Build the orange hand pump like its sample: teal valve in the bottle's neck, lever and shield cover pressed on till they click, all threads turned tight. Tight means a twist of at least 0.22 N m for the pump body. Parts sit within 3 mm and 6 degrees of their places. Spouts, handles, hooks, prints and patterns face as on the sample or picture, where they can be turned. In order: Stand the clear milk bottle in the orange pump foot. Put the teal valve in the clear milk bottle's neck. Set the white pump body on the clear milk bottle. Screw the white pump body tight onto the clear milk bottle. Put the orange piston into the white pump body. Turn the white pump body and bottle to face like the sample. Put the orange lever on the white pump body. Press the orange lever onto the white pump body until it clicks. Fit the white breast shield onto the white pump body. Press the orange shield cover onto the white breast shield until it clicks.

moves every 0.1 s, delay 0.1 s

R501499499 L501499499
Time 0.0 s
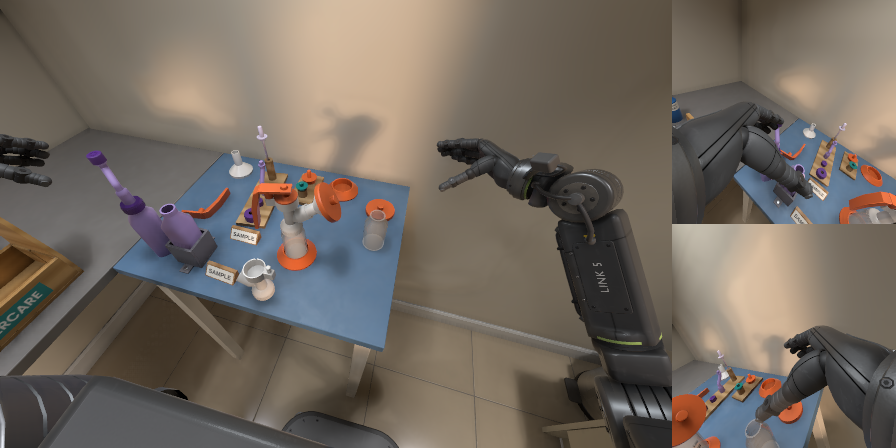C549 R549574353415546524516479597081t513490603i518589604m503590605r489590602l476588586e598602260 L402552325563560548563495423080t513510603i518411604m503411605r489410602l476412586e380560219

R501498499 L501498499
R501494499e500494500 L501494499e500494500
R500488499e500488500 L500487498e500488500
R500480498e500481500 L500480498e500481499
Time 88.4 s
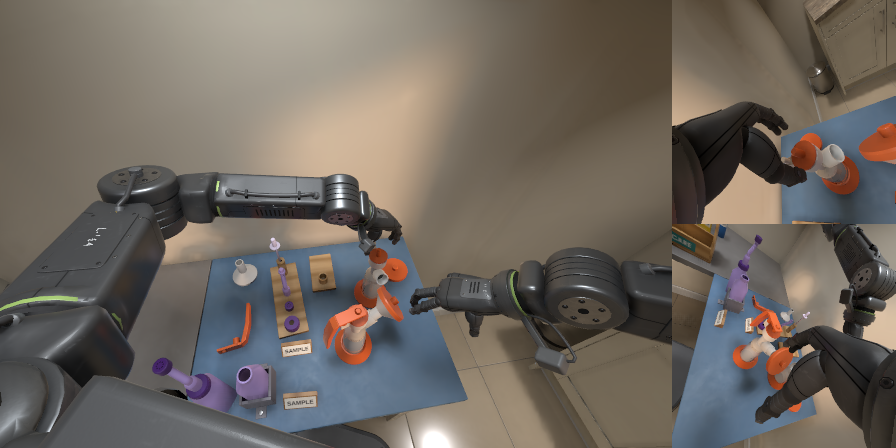C549 R545612296498600500410499544081t512489603i520589604m506589605r492533555l482533550e624544247 L525622343502600499411501454059t513496604i520425605m506425605r492466555l482468550e429569322

L500510498502515502500e505497502
L500507499501511501500e505497502
hold
hold
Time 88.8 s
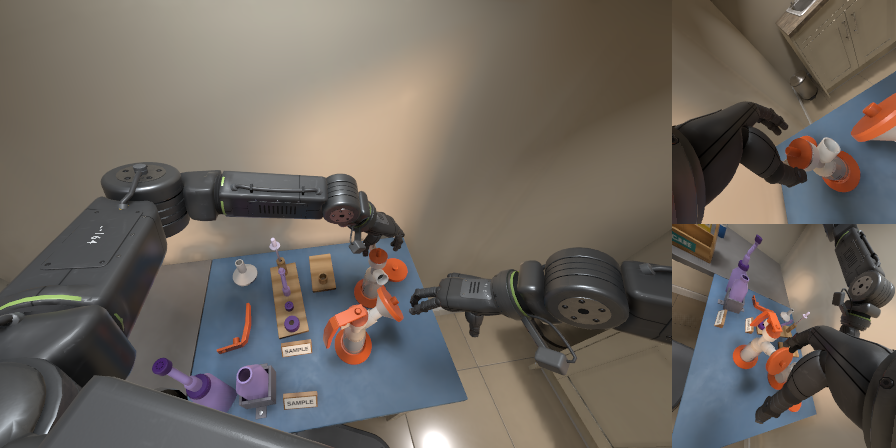C549 R545612296498600500410499544081t512489603i520589604m506589605r492533555l482533550e624544247 L525625342499600501404500471059t513497604i520425605m506425605r492466555l482468550e430568323

L499500498
hold
hold
hold
hold
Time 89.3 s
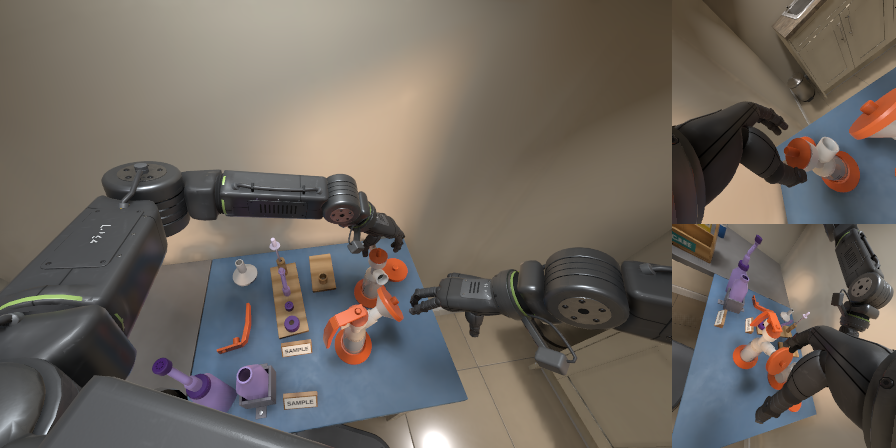C549 R545612296498600500410499544081t512489603i520589604m506589605r492533555l482533550e624544247 L525626342499600501403500474059t513497604i520425605m506425605r492466555l482468550e430568323

hold
L498500499
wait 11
L499510499t500496500i500503500m500503500
L499520499500501500500t500495500i500501500m500502500
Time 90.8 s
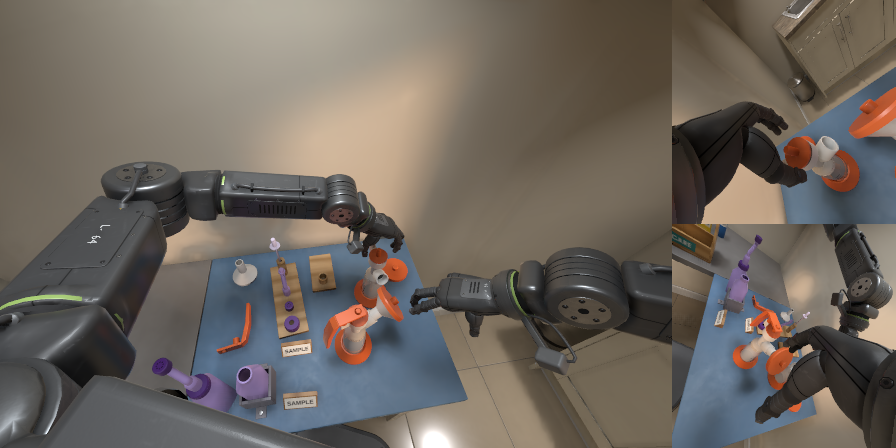C549 R545612296498600500410499544081t512489603i520589604m506589605r492533555l482533550e624544247 L525626342499600501403500474059t513497604i520425605m506425605r492466555l482468550e430568323

L499525499t500488500i500505500m500505500r500500499l500499499
L499522499t500498500i500501500m500501500r499500500l500499500
L499514499t500502500i500502500m500501500
Lr500500501l500500501
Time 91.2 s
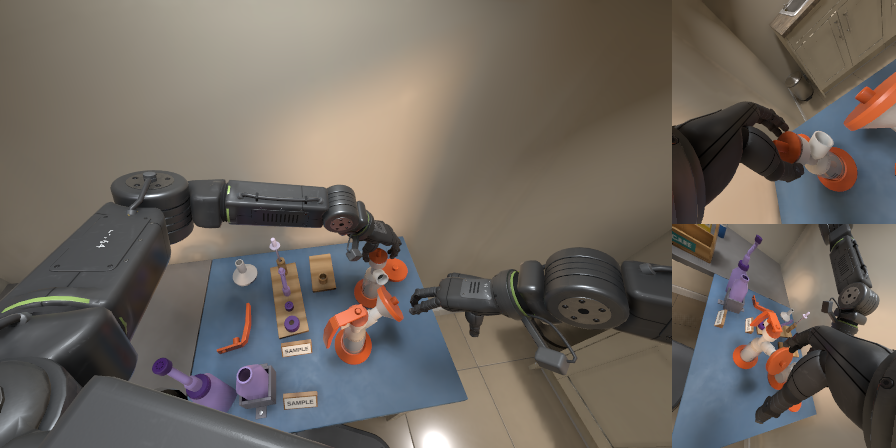C549 R545612296498600500410499544081t512489603i520589604m506589605r492533555l482533550e624544247 L525632342499600501403500475049t513489604i520428605m505428605r492466555l482467550e431572322

Lt500503500
L499500499t500497500i500502500m500503500
Lt500495500i500505500m500505500
Lt500495500
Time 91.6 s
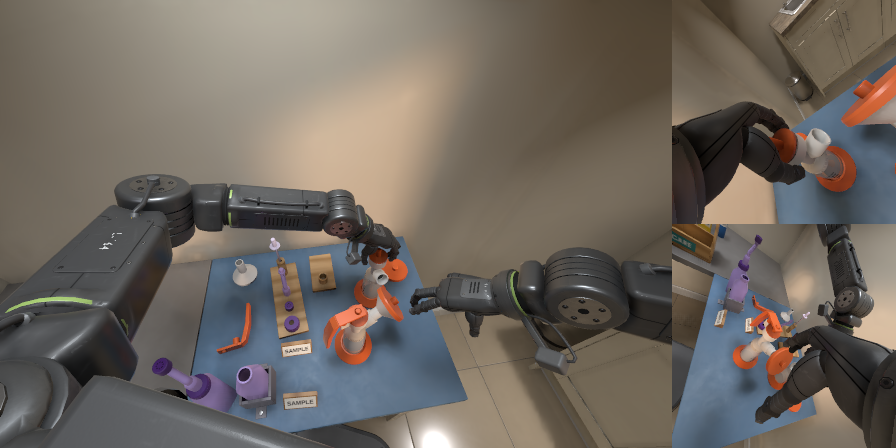C549 R545612296498600500410499544081t512489603i520589604m506589605r492533555l482533550e624544247 L525635342499600501403500475049t513492604i520430605m505429605r492466556l482467550e431573322

Lt500495500i500505500m500505500
Lt500496500i500505500m500505500
Lt500496500i500505500m500505500
Lt500501500i500501500m499500500
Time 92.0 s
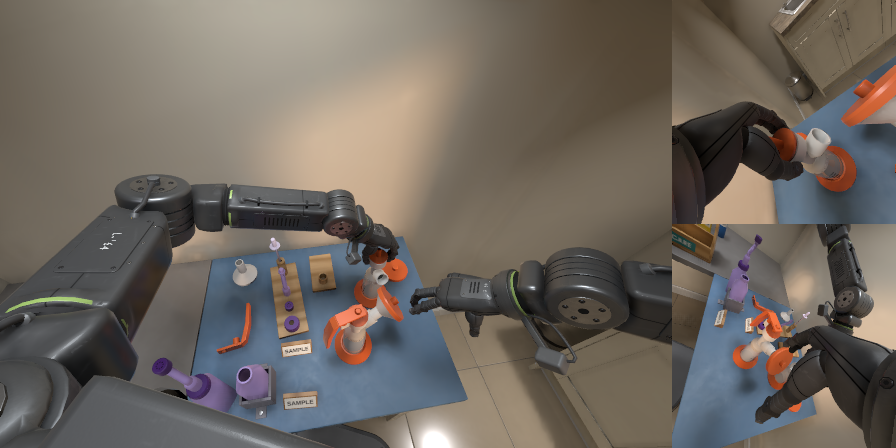C549 R545612296498600500410499544081t512489603i520589604m506589605r492533555l482533550e624544247 L525635342499600501403500475040t513488604i520435605m505434605r492466556l482467550e431573322

Lt500492499i500503499m500503499r500500499l500500499
Lt501483497i499506499m500506498r500500497l500500498
Lt502477495i499510498m500509497l501500498
Lm500509498l501500498
Li499512498m500511497r500500498l501500498
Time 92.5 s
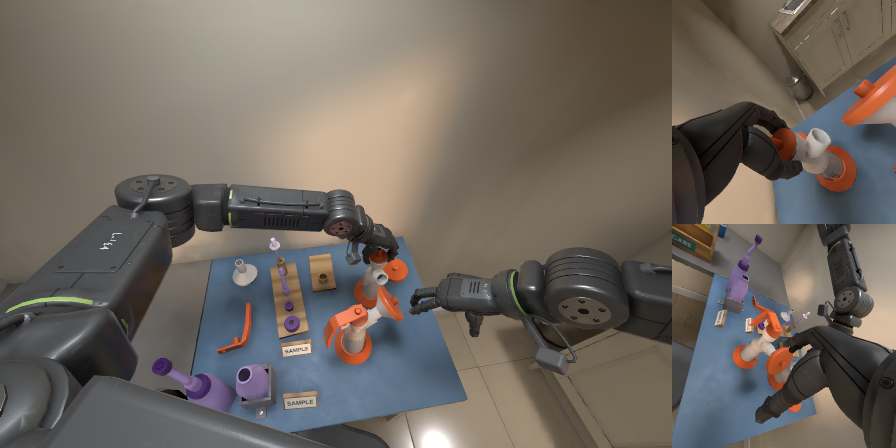C549 R545612296498600500410499544081t512489603i520589604m506589605r492533555l482533550e624544247 L525635342499600501403500475038t513486604i520436605m505435605r492466554l482467549e431573322

Lt501486498i499509499m500508499r500500498
Lr500500498l500500498
Li499508499r500500498l500500498
Lt501484497r500500498
hold
Lm500507498r500500498l500500498
L499499499500504500500
L499499499500511500500
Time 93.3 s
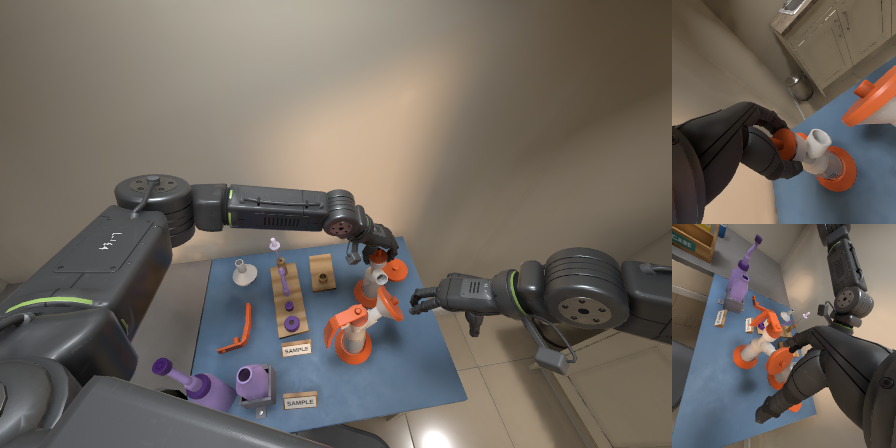C549 R545612296498600500410499544081t512489603i520589604m506589605r492533555l482533550e624544247 L525635342499600501403500475037t513486605i520437605m505436605r492466549l482467545e431573322

L499499499500517500500
L499499499500520500500r499499499l500499499
L499499499500521500500
L499499499500521500500
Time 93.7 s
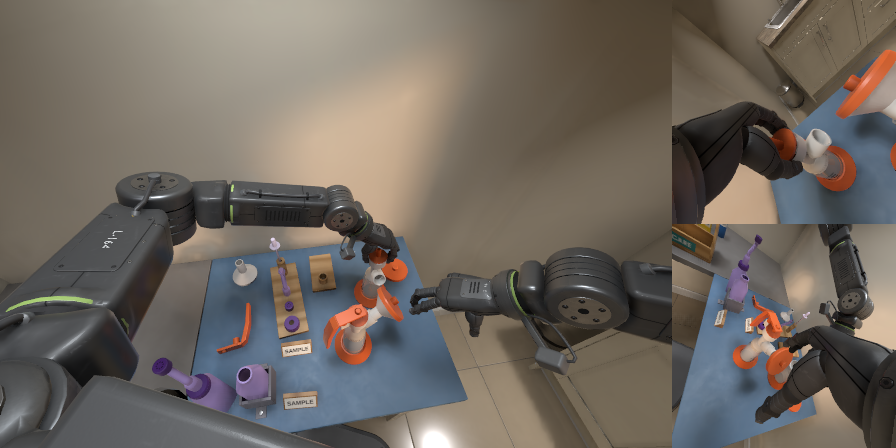C549 R545612296498600500410499544081t512489603i520589604m506589605r492533555l482533550e624544247 L525635342499600501400499491037t513486605i520437605m505436605r492466548l482467544e432572323

L499499499500521500500t501483497m500508498r500499499l500499500
L499499499500521499500t501481496i499509498m500509497e511504501
L499499499500522499500t501479495i499510498m500510497r500499500
L500499499500522499500t502478495i499511498r500499500
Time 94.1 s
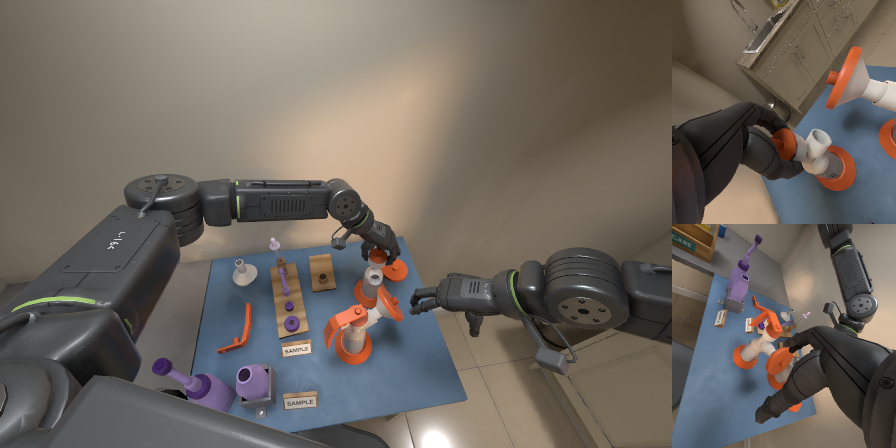C549 R545612296499600500410499544081t512489603i520589604m506589605r492533555l482533550e624544247 L525635342499600501401499514037t513486605i520437605m505436605r491465547l482465543e435573323

L500499499500522500500i499510498
L499499499500521500500
L499499499500521500500
L499499499500521500500
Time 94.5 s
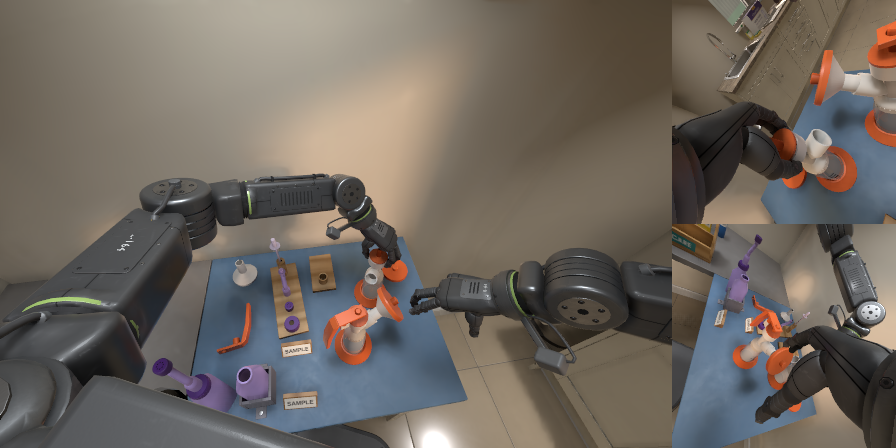C549 R545612296499600500410499544081t512489603i520589604m506589605r492533555l482533550e624544247 L525635342500600501409500542036t513486604i520437605m506436605r492464547l482465543e440575323

L499499499501521500500t502480496i499509499m499509498
L499499498501521500500t502484497i499507499m499507498
L499499499500517500500
L499499499500511500500
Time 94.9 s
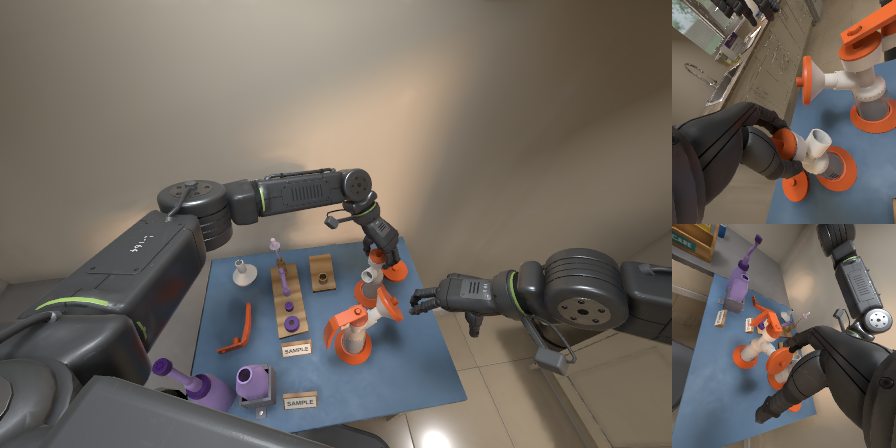C549 R545612296499600500410499544081t512489603i520589604m506589605r492533555l482533550e624544247 L525635342501600501421500562037t513486605i520437605m505436605r492464547l482465543e445576323

Lt501484497
hold
hold
hold
